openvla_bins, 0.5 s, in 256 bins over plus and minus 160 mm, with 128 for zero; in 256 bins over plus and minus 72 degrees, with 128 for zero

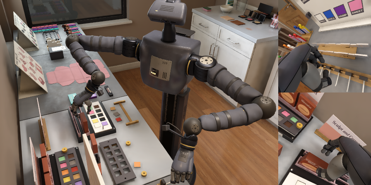R -305 114 1366, -2 82 56, -92 21 -34, 42, tips 15 18 124, 23 75 126, 6 75 126, -10 40 65, -21 40 59. L 149 345 1016, -1 83 56, 41 -51 76, 10, tips 17 -29 106, 17 -65 108, 6 -44 74, -10 -40 66, -22 -39 59. Base. Camera 1019, 1 -83 -56

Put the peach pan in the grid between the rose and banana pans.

129 118 121 128 128 128 112 128 128 128 128 128 128 128 128 128 128 128 128 128 127 129 128 128 128 128 128 128 27 128 128 128 128 128 128 128 128 128 128 128 128 128 128 128 128 128 128
